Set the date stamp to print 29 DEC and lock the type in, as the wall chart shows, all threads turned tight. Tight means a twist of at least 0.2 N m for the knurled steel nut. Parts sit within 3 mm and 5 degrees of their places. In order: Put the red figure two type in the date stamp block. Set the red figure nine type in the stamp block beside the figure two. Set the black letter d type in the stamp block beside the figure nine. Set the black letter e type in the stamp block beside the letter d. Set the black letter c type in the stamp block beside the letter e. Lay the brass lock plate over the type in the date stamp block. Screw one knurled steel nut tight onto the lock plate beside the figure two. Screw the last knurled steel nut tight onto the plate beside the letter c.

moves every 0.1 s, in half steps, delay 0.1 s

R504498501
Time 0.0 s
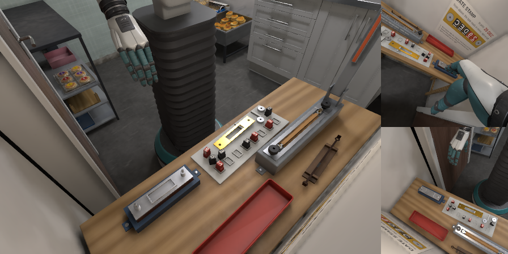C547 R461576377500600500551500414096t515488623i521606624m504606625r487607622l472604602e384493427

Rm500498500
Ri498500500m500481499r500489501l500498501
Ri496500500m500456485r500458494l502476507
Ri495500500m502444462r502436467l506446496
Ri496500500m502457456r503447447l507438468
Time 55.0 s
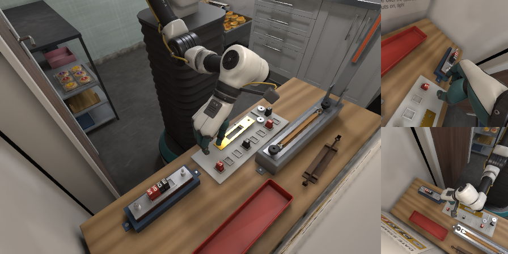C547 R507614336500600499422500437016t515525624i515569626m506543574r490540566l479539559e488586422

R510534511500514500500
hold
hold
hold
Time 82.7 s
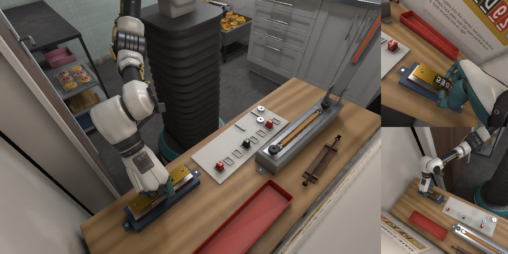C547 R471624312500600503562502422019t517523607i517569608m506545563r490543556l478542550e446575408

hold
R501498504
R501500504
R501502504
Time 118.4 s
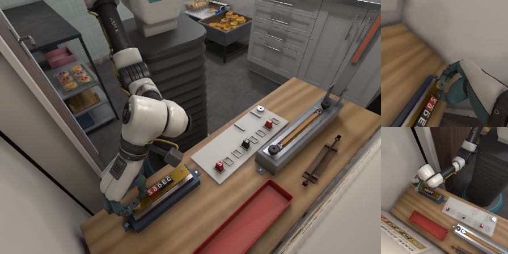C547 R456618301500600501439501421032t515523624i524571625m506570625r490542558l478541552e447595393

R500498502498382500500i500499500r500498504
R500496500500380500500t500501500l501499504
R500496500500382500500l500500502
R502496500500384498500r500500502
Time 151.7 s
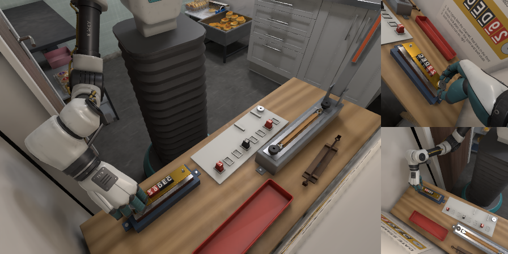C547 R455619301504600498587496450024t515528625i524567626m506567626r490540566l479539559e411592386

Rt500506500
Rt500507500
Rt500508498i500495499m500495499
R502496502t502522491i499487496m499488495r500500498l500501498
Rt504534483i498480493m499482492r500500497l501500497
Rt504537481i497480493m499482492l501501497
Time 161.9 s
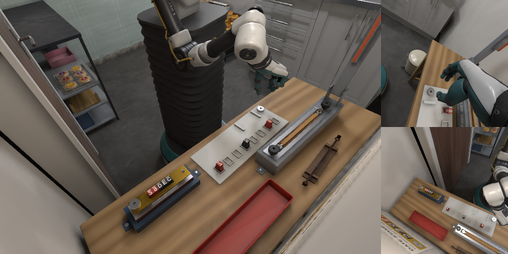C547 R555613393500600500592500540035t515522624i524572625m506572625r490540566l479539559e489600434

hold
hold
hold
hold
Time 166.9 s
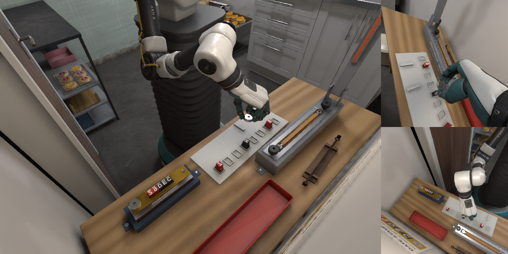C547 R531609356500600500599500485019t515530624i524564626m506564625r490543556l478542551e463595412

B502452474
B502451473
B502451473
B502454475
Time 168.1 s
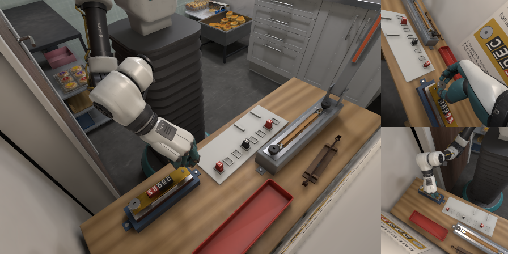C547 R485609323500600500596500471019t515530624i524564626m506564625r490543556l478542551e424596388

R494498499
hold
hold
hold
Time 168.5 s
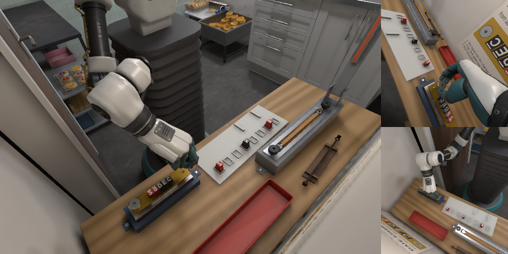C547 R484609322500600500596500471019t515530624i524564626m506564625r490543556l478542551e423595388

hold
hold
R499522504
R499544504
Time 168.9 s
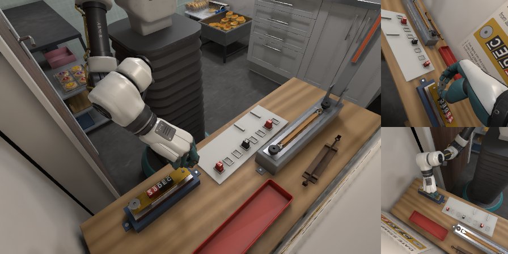C547 R484609323500600500596500472019t515530624i524564626m506564625r490543556l478542551e423595388

R499548504t502513496i498492497
R501530504
R501514504
hold
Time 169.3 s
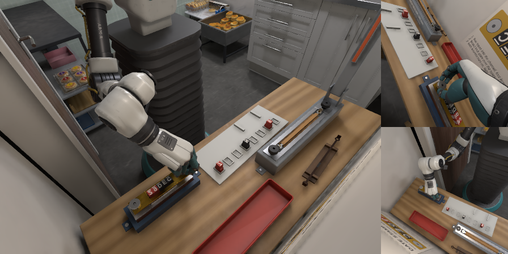C547 R484617323500600500596500472019t516530624i524564625m506564625r490543556l478542551e423597391

hold
hold
R500496502500546500500
R500496502500590500500
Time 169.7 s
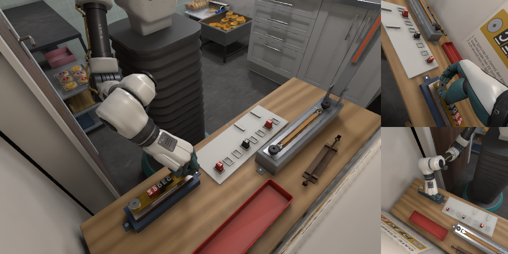C547 R484618323500600500595500469019t516530624i523564625m506564625r490543556l478542551e423598391

R501494504498612500500
R503496504498612502500
R502496502500612502500
R502496502500614502500
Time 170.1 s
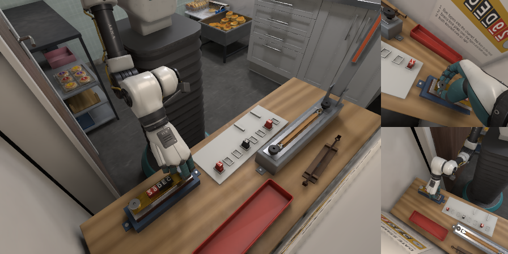C547 R484618323500600500548500412019t516530624i523564625m506564625r490543556l478542551e435604405

R502496502498618502500
R502496502498618502500
R504496501498618502500
R504496499500616502500
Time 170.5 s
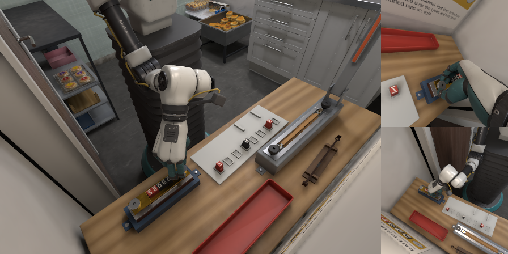C547 R484618323501600500470501405019t516529624i523564625m506564625r490543556l478542551e454602411

R504496499500618502500
R502494500500612502500
R500494502498578502500
R500494502500534500500
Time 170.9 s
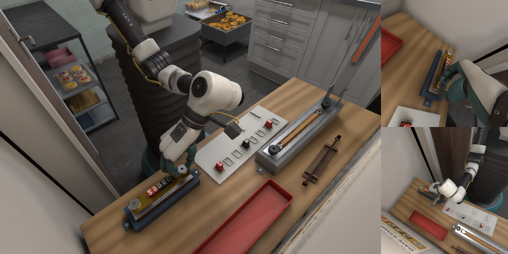C547 R484618323500600500411500453019t515529624i523564625m506564625r490543556l478542551e466591402

R500494502500508500500
hold
hold
R498494502t501508498i500496499m500497499
R499494504500492500500t500501500i500499500m500499500
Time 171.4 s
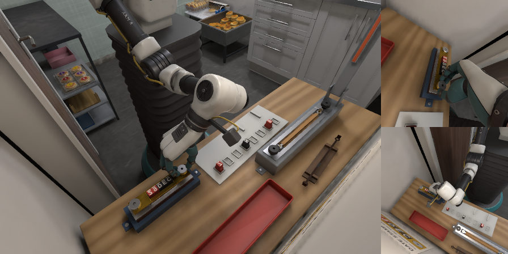C547 R484618323500600500408500460019t515529624i523564625m506564625r490543556l478542551e467589399

R499494504500456500500t500498500i500502500m500502500
R499494504500418498500t500496500i500504500m500504500
R499496504500394498500i500504500m500504500
R498496502500388500500m500503500
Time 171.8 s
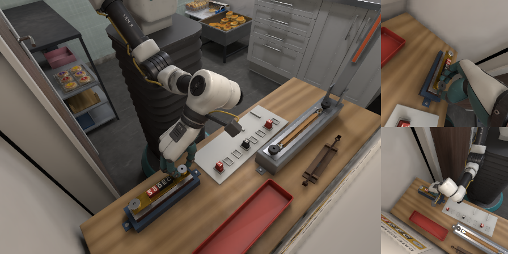C547 R484618323500600501423500436024t515527624i524566625m506566625r490543556l478542551e464594404

R498496502498390500500m500503500r500499502l501498502
R498498500498388500500t500499500i500501500r500498506l500499503
R498498500498390500500m500501500l501498506
R500496500500388500500r500499503l500500504
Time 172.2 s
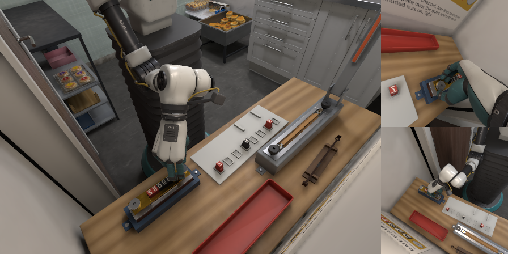C547 R484618323500600500480500402029t515525624i524568625m506569625r490542557l478541552e452602411

R500496502500388500500i500501500r500500502l500499502
R500498502500388500500r500500502l500500502
R500498502500388500500
R500498502502390500500r500500502
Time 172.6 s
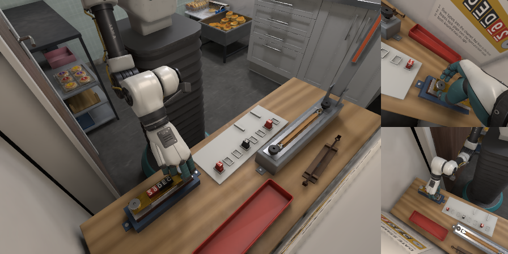C547 R484618322499600499563500422031t515524624i524570625m506570625r490540563l478540557e433604403

R500498502502390500500r500500502l500500501
R500498502502390500500l500500501
R502498502502388500500r500500502
R502498502502396500500
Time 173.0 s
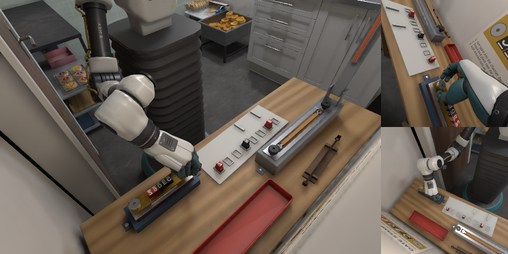C547 R484618322499600499599501489031t515524624i524570625m506570625r490540565l478540559e424595388

R500496502502434498500l501499501
R500496502502472498500
hold
hold
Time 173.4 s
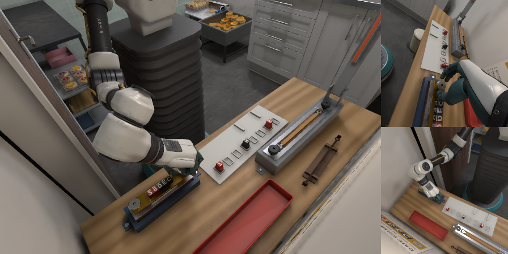C547 R484618322501600500593500538031t515524624i524570625m506570625r490540566l479539560e430588380

hold
hold
Rt500504500i500496500m500495500
hold
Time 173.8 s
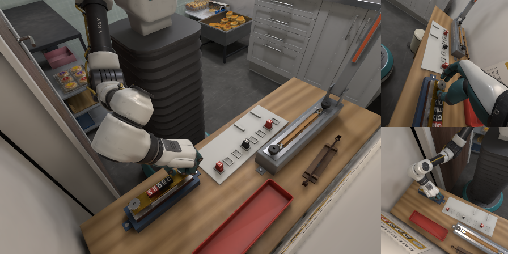C547 R484618322501600500593499538031t515524624i524570625m506570625r490540566l479539560e430588380

Rt500504500i500496500m500495500
Rt500504500i500496500m500495500
Rt500504500i500496500m500495500
Rt500501500i499500500m500499500
R498498502t501506498i499498499m500497498r500500499l500500499
Rt501511496i499495498m499495497r500500497l500500497
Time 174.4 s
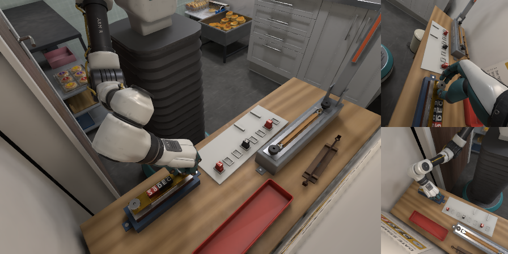C547 R484618322501600500593499538022t515528625i524566626m507564626r490540566l479539560e430588380

R498498502500508502500
R498498502500546502500t501508498i500495499r500500497l501500497
R499498504500588502500r500500497l501501497
R499496504498612500500i499495499
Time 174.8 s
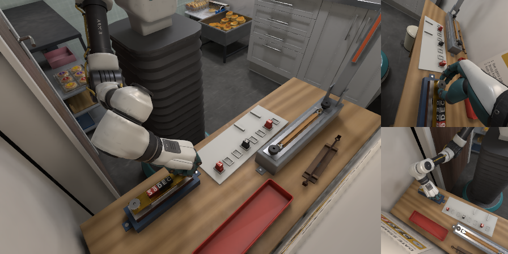C547 R484619322499600500598500518019t515530623i524566625m506563625r491540563l479539556e428590381

R499496504498618500500t502509498i499494499r500500497l500500498
R501498504498618500500t502511497i498493498m500495498r499500497l500500498
R503498504498614500500l500500498
R503498504498612500500t502512497i498492498m500494498r500501497l500501498
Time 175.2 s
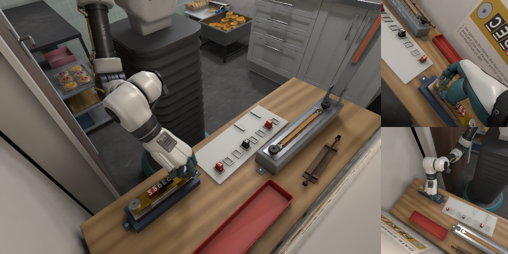C547 R484618322500600500581500441019t515530624i524565625m506562625r490540559l479540554e425600396

R503496504500612500500i499493498r500501498
R503498504500614502500r500501498l500501499
R503498504500616502500
R503498504500618502500
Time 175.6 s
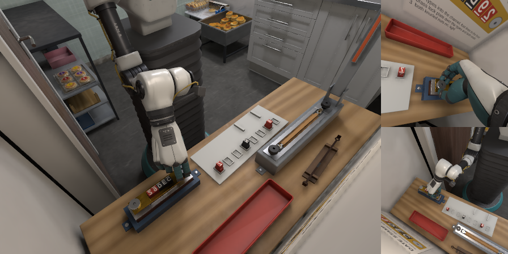C547 R484619323501600501515501401019t514529624i524565625m506562625r490541557l479541552e443604409

R503498504500620502500t503513496r500501499l500501499
R504498501501618504500
R504498501501618504500
R502496502498588502500m501496499r499502499
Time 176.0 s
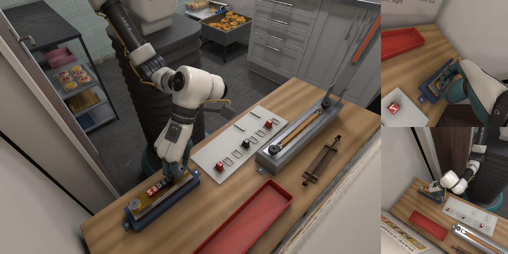C547 R484619323501600501438501422019t514529624i524564625m506561625r490542556l478542551e459598409

R502496502498542502500
hold
hold
R500494502502498500500t504513497i499495499
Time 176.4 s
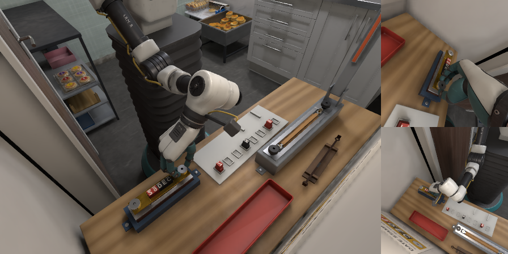C547 R484619323500600499418499443019t513529624i524564625m506562625r490543556l478542551e465593404

R502494500502490500500t502506499i500498499m500498499
R502494500502452500500t500499500i500501500m500501500
R500494500500412500500t500497500i500503500m500503500
R498494502500388500500t499496500i500504500m500505500
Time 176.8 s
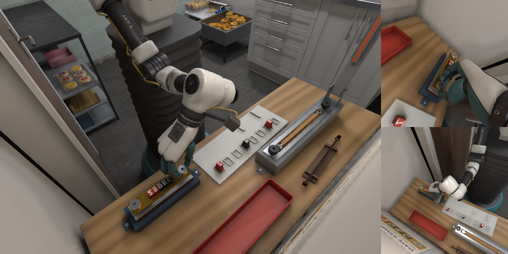C547 R484618323500600501432501427021t514528624i524565625m506563625r490543556l478542551e463594405

R498494502498382500500i500502500m500503500
R500496502498382498500
R500496502500382498500t501500500i500501500m500503500r500499502l500499501
R500496502500386500500t501500500m500503500r500498506l501498505
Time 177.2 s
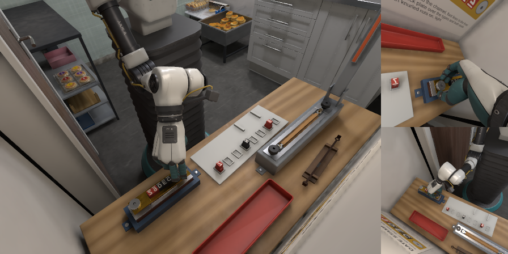C547 R484618322500600500507500400028t513524624i524568625m506567625r490543556l478542551e450603411

R502496502500388500500m500503500r500498504l500498504
R502498502500390500500t501499500i500501500r500498507l501498506
R502498502502392498500
R500498502502390498500r500499505l501500504
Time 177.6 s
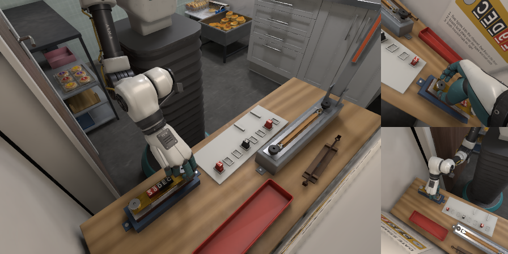C547 R484618322499600499575500434030t514524624i524569625m507570625r490541562l478539556e431603402

R500498502502384500500l501500502
R500498502502382500500l500500501
R502498502502382500500
R502496502502410498500
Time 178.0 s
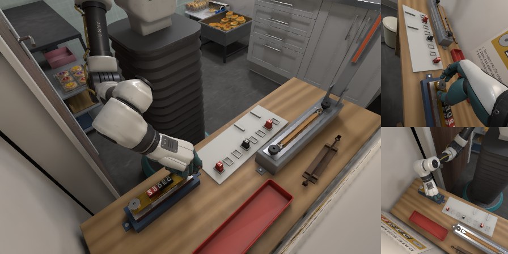C547 R484619322499600499600501508031t515524624i524569625m507570625r490540566l479539559e424594386

R503494504502454498500
hold
R499496504
hold
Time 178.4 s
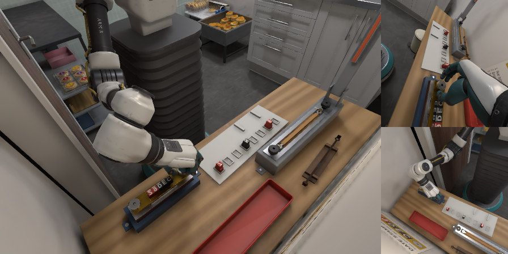C547 R484618322500600500592500538031t515524624i524569625m507570625r490540566l478539559e430588380

Rt500504500i500497500m500495500
hold
R500498502m500495500
Rt500503501i500497501m500495500
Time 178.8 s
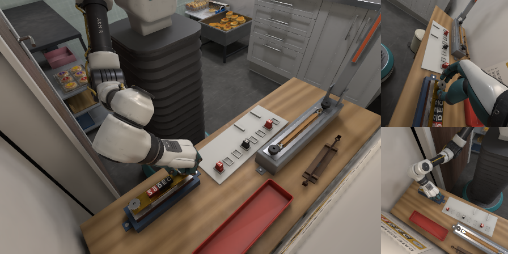C547 R484619322500600500593500538024t515527624i524567625m507566625r490540566l478539559e431588380

R498496502t500503500i500497500m500495500
Rt500504500i500496500m499500500
Ri499498499m500498499
Rt501508498i499496499m500495498r500501498l501501499
Rt501511497i499494498m500492497r500500497l501501497
Rt501509498i499495499m500494498
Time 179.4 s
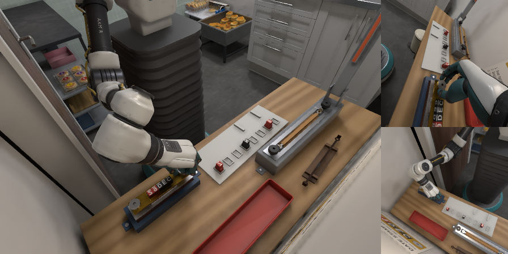C547 R484619322500600500593500538020t515529624i524566625m507564626r490540565l479539559e430588380

R500496502500512500500t501508498r500500497
R498498502500552500500r500500497l500500498
R498498502500592502500l500500498
R499498504498614500500t501509497i499494498r500500497l500501498
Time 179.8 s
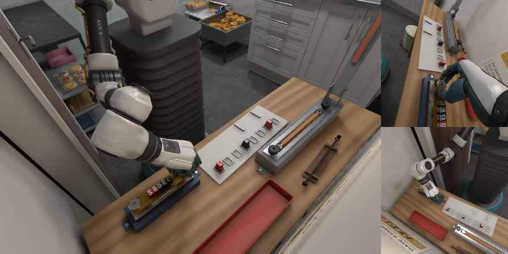C547 R484619322500600500599500516020t515530624i524566626m507564626r490540561l479540556e428590382

R499498504498618500500t501510497m499493497l501501498
R499498504498618500500t501511497i499493498r500501497l500501498
R500498502500616500500t501512497m499492497l500501498
R501496504500612500500r500501498l500501498
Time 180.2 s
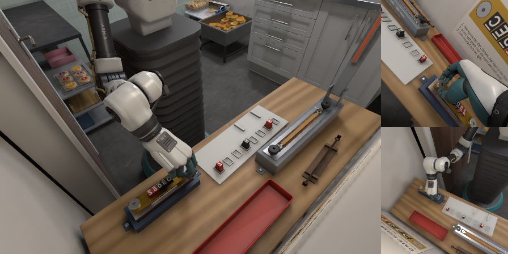C547 R484619322500600500579500439019t515530624i524566625m506563625r490541558l479541553e425601396

R500496502500608502500r500501498
R500498502500610502500t501513496m500494497
R503498504498616502500
R503496504498618502500m500496498r500502499
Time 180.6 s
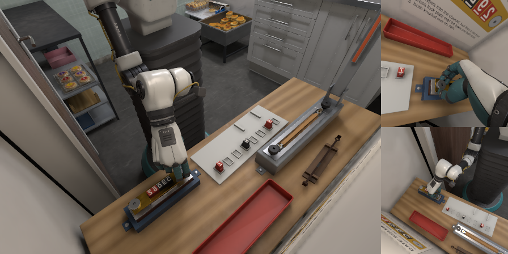C547 R483619323501600501514501401018t514530624i524565625m506561624r490542556l478542551e443604409

R504496501500620502500
R504496501500620502500
R502496502500616502500
R502496500500582502500
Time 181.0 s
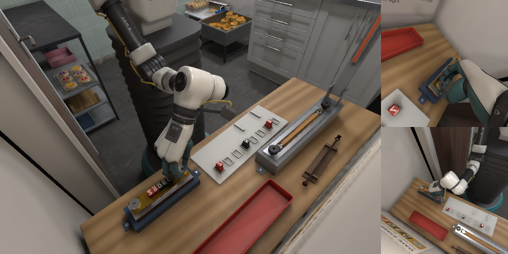C547 R484619323501600500435500424018t513530624i524564625m506562624r490543556l478542551e460598409

hold
R500496500500508502500
Rt505513497m500496499
hold
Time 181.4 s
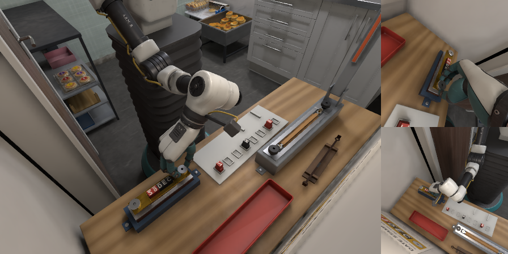C547 R484619323500600499418499443018t512529624i524564625m506562624r490543556l478542551e465593404

Rt503508498i499497499m500497499
R500494500502498500500t500502500i500499500m500499500
R500494500502480500500t499498500i500502500m500502500
R500494500502440498500t500497500i500504500m500504500
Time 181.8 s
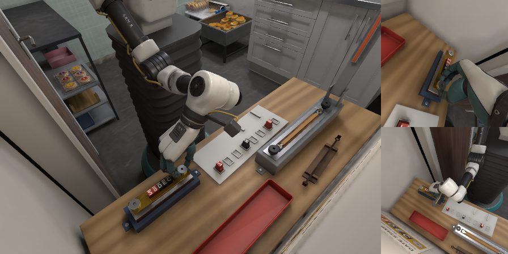C547 R484619323499600500419500442020t512528624i524564625m506562625r490543556l478542551e465593404

R500494502500404498500t500497500i500505500m500505500
R499494504500386500500i500503500
R499496504498380500500
R498496500498382500500t501499500m500502500r500499502l500499502
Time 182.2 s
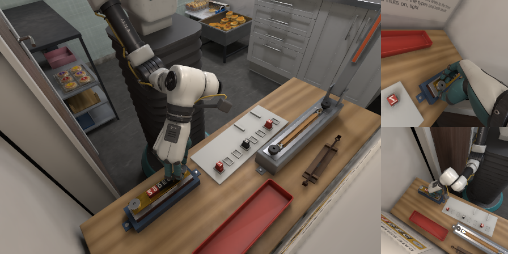C547 R484618323500600501462501408028t512525624i524569625m506567625r490543556l478542551e457600410

R500498500500382500500t502499500m500502500r500498506l500499503
R500496500500386500500i500501500r500498504l501497504
R500498502500388500500t502500500m501502500r500497504l501498505
R502496502500388498500t501500500r500498504l500500503
